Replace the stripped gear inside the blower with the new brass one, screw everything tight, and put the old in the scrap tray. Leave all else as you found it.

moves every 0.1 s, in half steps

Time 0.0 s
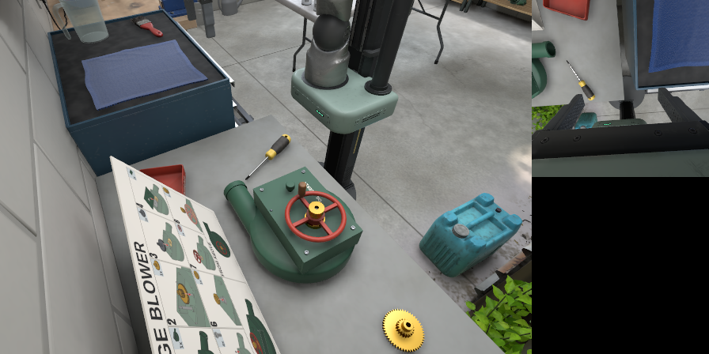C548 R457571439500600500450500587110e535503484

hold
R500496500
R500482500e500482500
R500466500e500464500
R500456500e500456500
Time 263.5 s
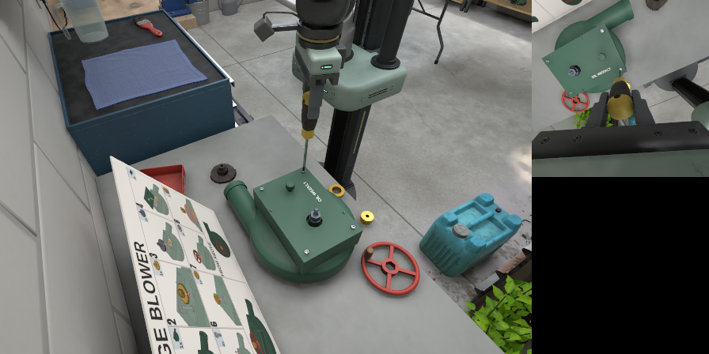C548 R517583369500600500474500597032e555494445

R501500502500386500500
R502500499500386500500
R497500499500386500500
R500500500500386500500
R501498502500386500500
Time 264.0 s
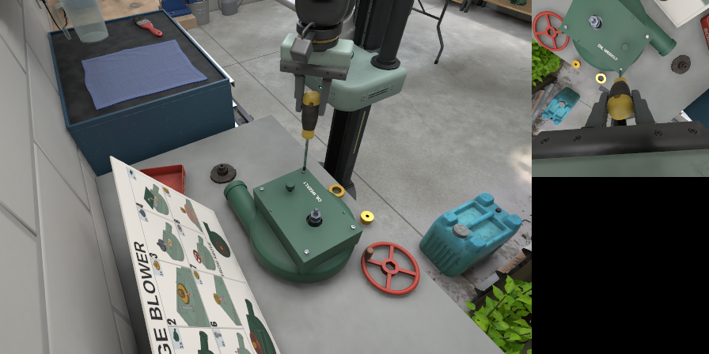C548 R517583369500600499402500520032e548492448

R500500500500386500500e484498505
R500500500500386500500
R500500500500386500500
R498500501500386500500
R500500500498384501500
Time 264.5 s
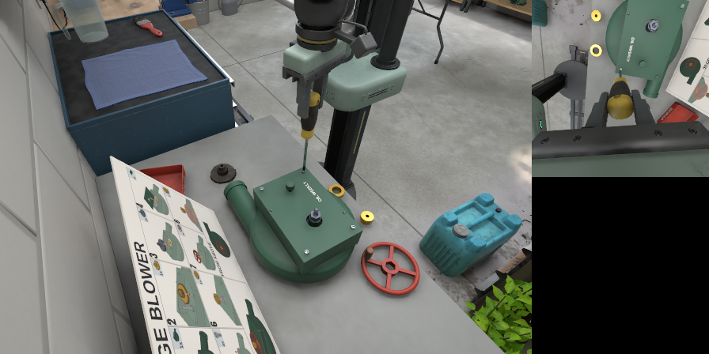C548 R517583369501600500438500421032e543491449

R502498499498384501500
R500500500500386500500e487500501
R499500498500386500500
R500500500500386500500
R498500501500394500500
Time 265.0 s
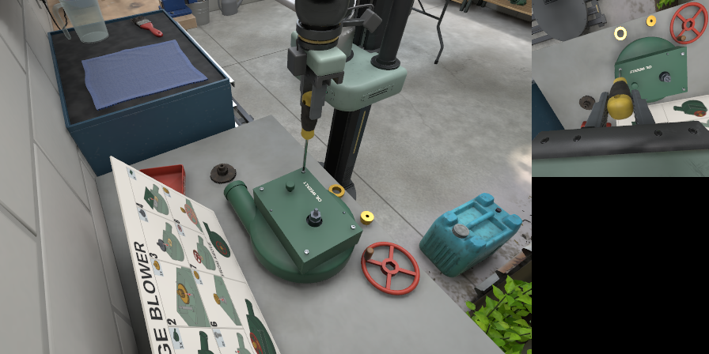C548 R517583369500600500542500409032e538491450

R500504500500436500500
R502506499500478500500
R500508500
R500508500499508498500
R500508500499550498500
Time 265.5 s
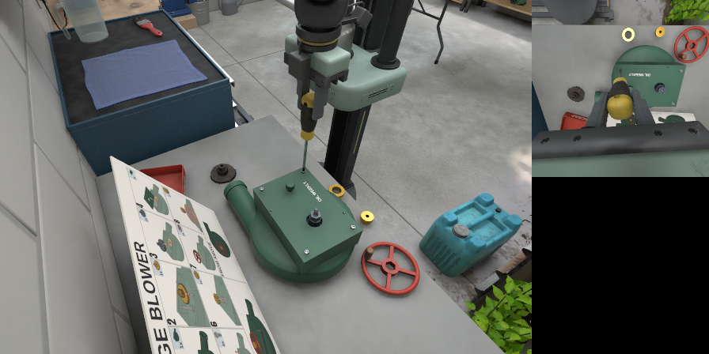C548 R517584369501600500553500415032e536491450

R500508500500594500500e519502493
R502506499500612500500e525502492
R502506499500616500500
R500506500500616500500
R500506500499616498500
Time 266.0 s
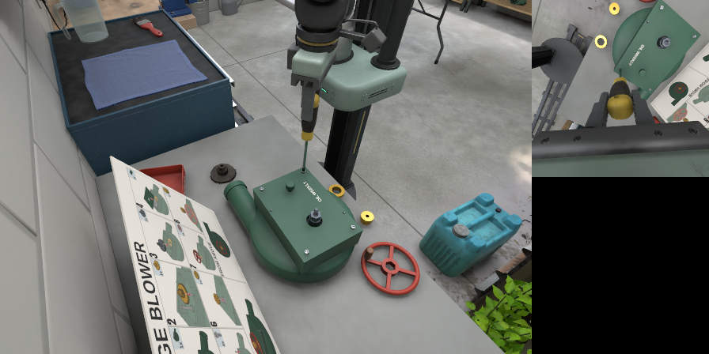C548 R517584369500600500451500413032e541491449

R500506500499616498500
R502506499502618499500e524504490
R502506499502618499500
R503506501500616500500
R501506502499616498500
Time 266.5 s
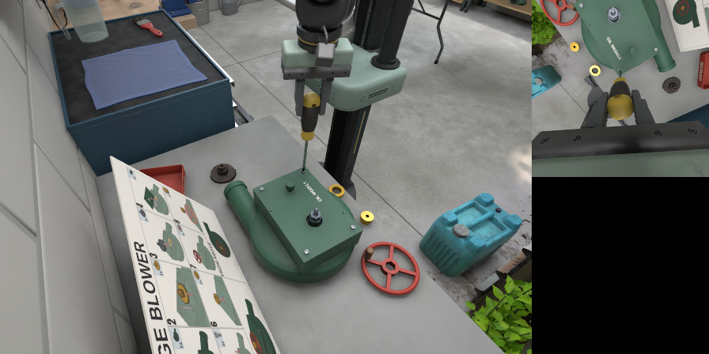C548 R517584369500600499400500505032e547492448

R500506500499616498500e526506489
R502506499500616500500
R503506498500616500500
R502506499499618498500
R500506500499618498500
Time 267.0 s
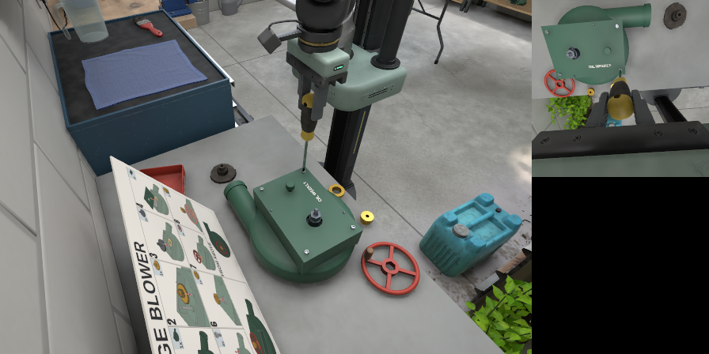C548 R517584369499600500461500592032e553493446

R502506499500616500500e533514485
R502506499500616500500
R502506499500618500500
R500506500500616500500
R500506500500616500500e538520482
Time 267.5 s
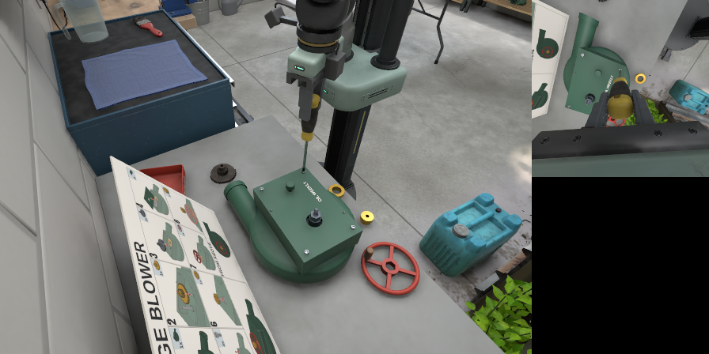C548 R517584369500600500565500576032e561497442

R502506499500608500500
R502506499500568500500
R502506499500524500500
hold
hold
R500502500
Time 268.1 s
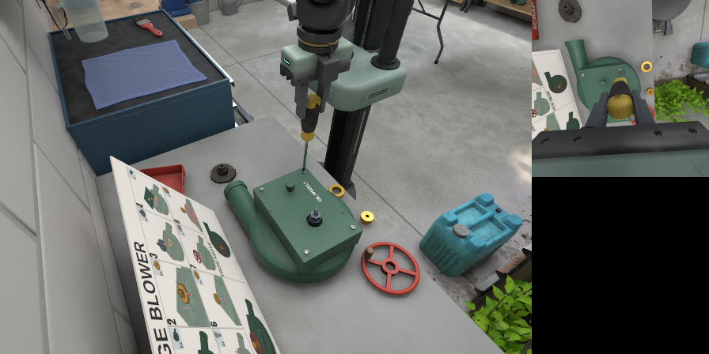C548 R517584369500600501590500544032e566499440

R500498500
R500494500
R500492500500492500500
R500494500500452500500
R500498500500408500500
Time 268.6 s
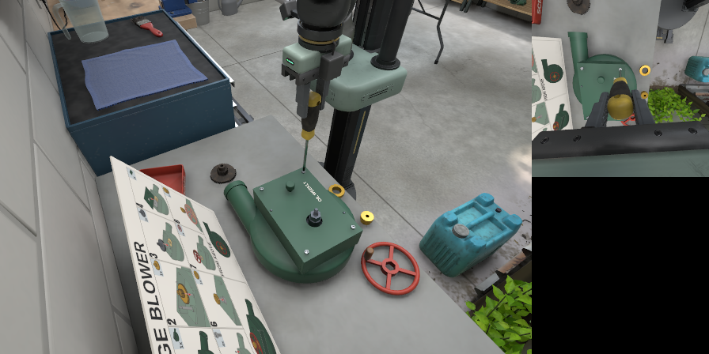C548 R517583369500600501575500566032e565498441

R500498500500388500500
R500498500500386500500e473486514
R500500500500386500500
R500502500500386500500
R500500500499386498500
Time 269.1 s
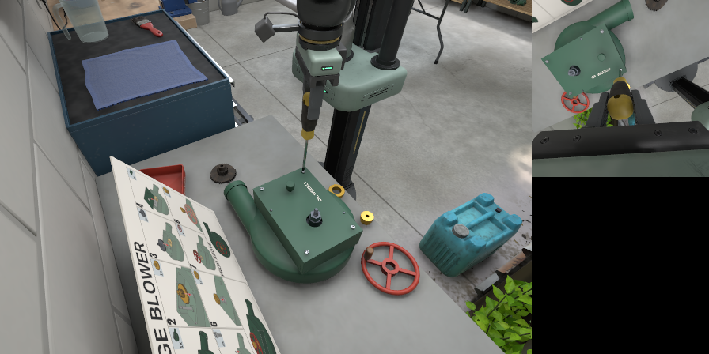C548 R517583369499600500475500597032e556494445

R501498502499386498500
R500498500500386500500e479494508
R500500500500386500500
R502500499500386500500
R498500501500386500500
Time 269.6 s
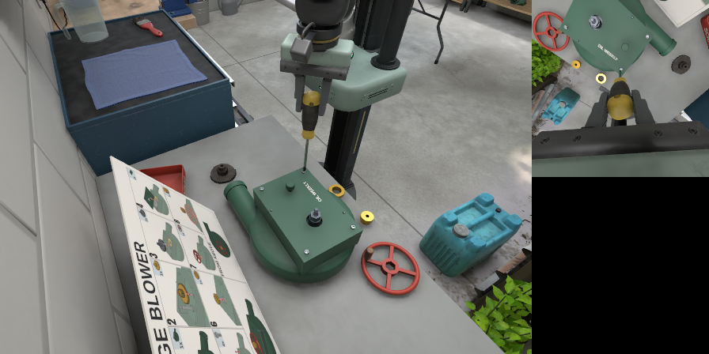C548 R517583369500600499402500520032e549492448

R500500500500386500500
R500500500500386500500e484498505
R500500500500384500500
R500500500500384500500
R498500501498386501500
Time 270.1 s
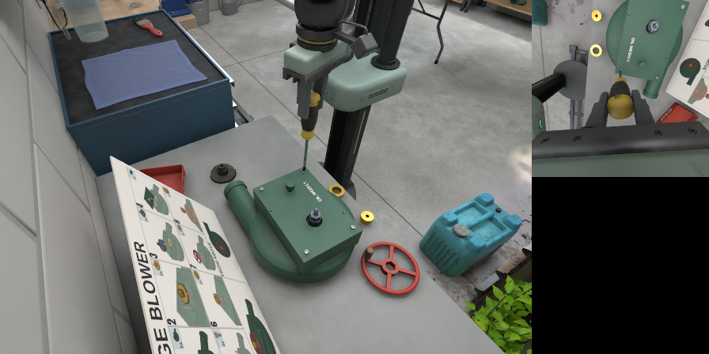C548 R517583369501600500439500421032e543491449

R500498500498386501500
R500498500500386500500
R499500498500386500500e487500501
R500502500500386500500
R501500502500394500500
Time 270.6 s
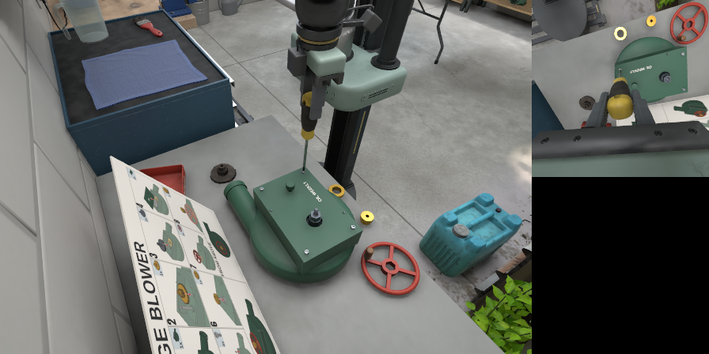C548 R517583369500600500542500409032e538491450

R500504500500434500500
R500506500
R502508499
R500508500500506500500
R500508500500540500500
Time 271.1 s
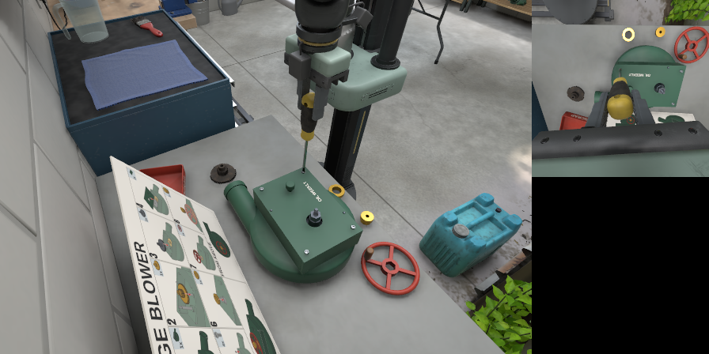C548 R517584369500600500554500416032e536491450

R500508500500576500500
R500506500500592500500
R500506500500594500500e519502493
R500506500500594500500
R500506500500594500500
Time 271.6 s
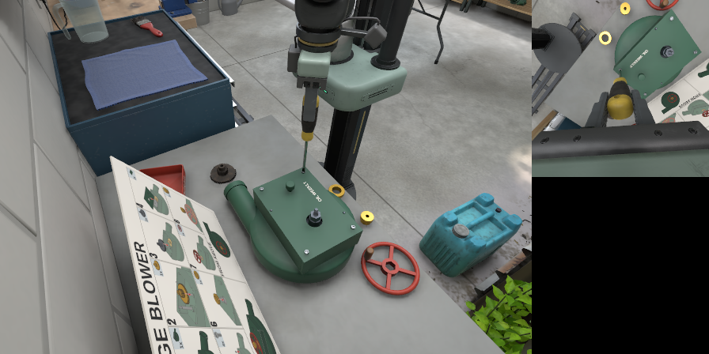C548 R517584369500600500471500404032e540491449

R500506500500594500500
R500506500500596500500
R502506499500596500500e521504492
R500506500499590498500
R500506500499556498500
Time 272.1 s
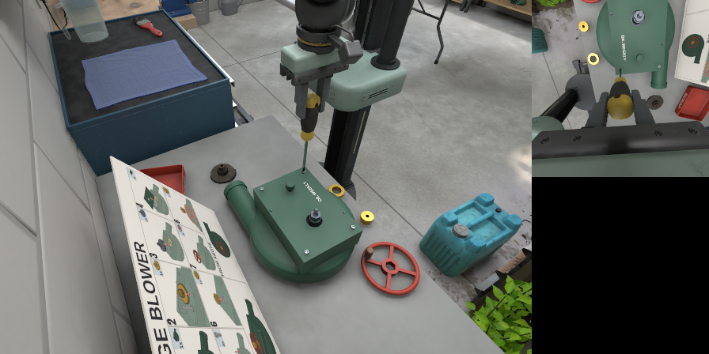C548 R517584369500600499410500456032e545492448

R500506500499522498500
R502506499
hold
R502506499500508500500
R502506499500528500500
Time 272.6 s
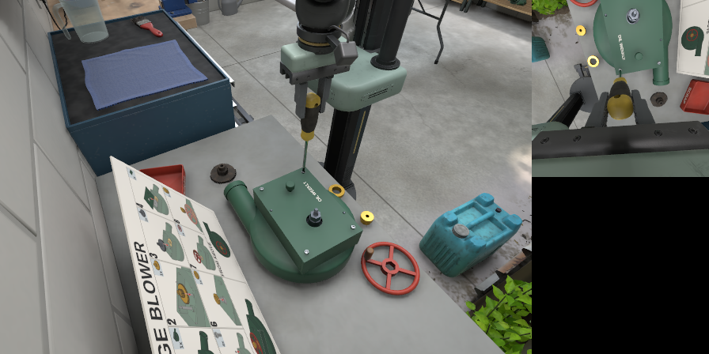C548 R517584369500600499407499463032e545492448

R500506500499550498500
R500506500499560498500
R502506499499558498500
R502506499499538498500
hold
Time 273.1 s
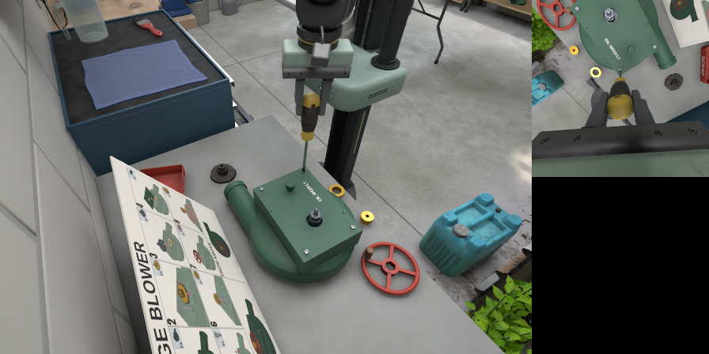C548 R517584369499600499400500502032e547492448

R500506500499508498500
hold
hold
R502504499502498499500
R502502499502494499500
R502500499499494498500
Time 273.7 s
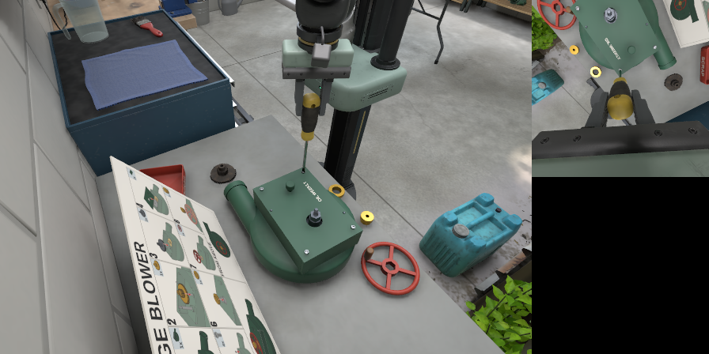C548 R517584369500600500400500500032e547492448

R500494500499496498500e504498500
R501478495500494500500
R501464486500484500500
R498464462498448501500
R496470435498414501500
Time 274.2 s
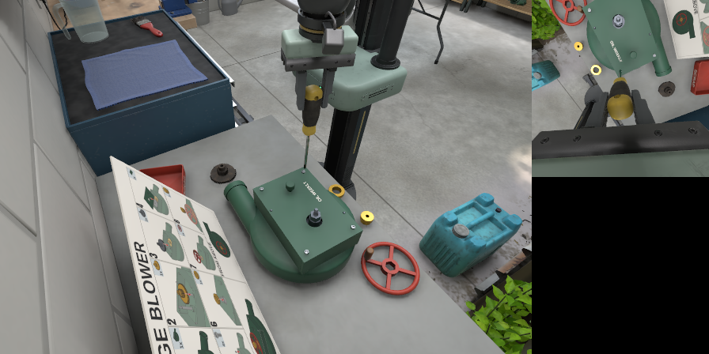C548 R517578365500600499402500478032e546492447

R495476421498400501500
R494480420497396502500
R495486421497396502500e476544444
R497492420498396504500
R497498420496394505500
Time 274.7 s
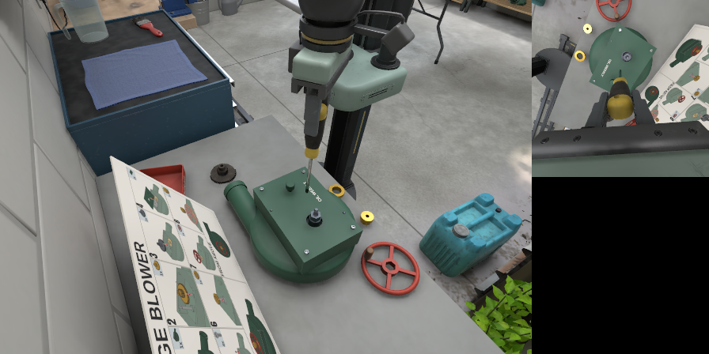C548 R516573343500600498465498406032e539504431

R494504420496394505500
R495510421498396504500
R497514425498402504500
R497512441498424504500
R498508462497450502500
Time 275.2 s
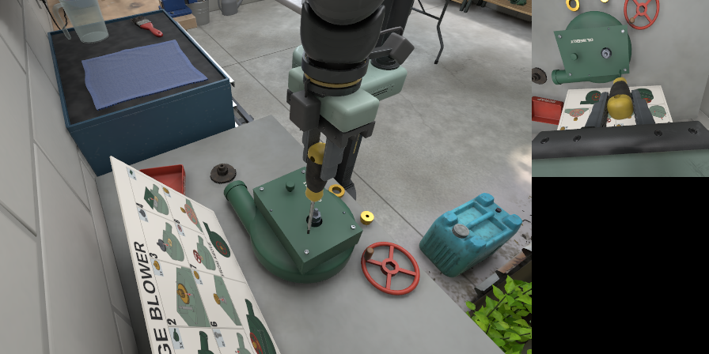C548 R515575323499600496554497416032e531527414

R499504482497474502500
R500500496498492501500
R502498499
hold
R500500500
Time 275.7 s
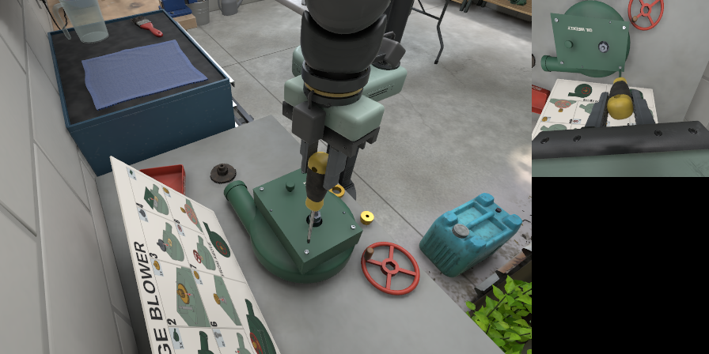C548 R514576320499600494563496423032e531531411

R500500500
R500512500
R502526499
R501530497
R499528498
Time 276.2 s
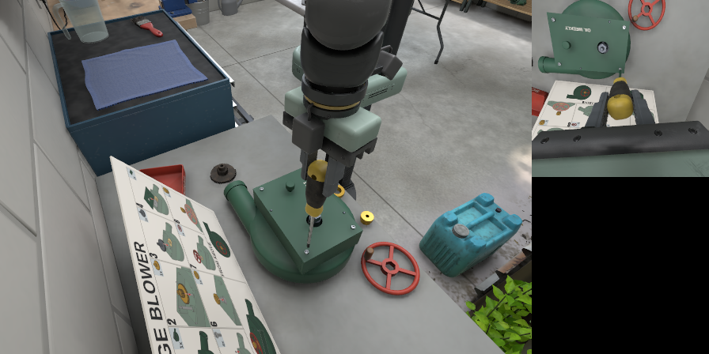C548 R515581320499600494563496423032e531531412

R499520498
R500512500
R500508500
R500508500500508500500
R500508500501548497500
